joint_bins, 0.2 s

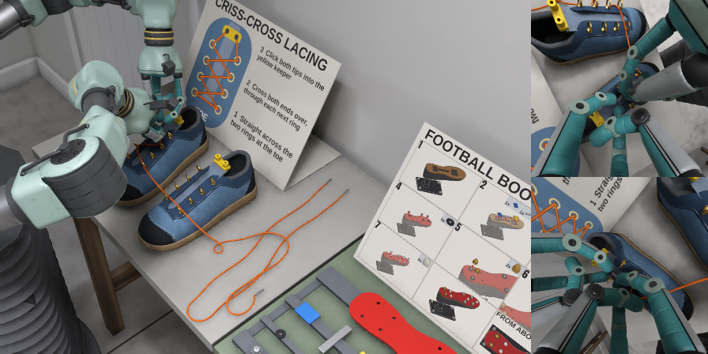R joints 112 13 -102 107 -119 64 44, 508 107 136, 41 43 -81, -61 -53 -59, 7, tips 0 24 114, 5 1 144, -5 1 144. L joints 104 37 -92 84 -88 100 -128, 521 128 145, -14 -43 -89, -79 -50 36, 21, tips 0 -28 101, 12 -7 147, -12 -7 147. Torso joints 202. Base. Camera 460 -954 1000, 18 69 -70, 97 -26 0

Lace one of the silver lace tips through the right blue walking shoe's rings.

132 115 128 114 150 140 111 32 128 128 128 128 128 128 128 128 128 127 138 128 130 129 129 113 38 128 128 128 128 128 128 128 128 128 128 128 128 128
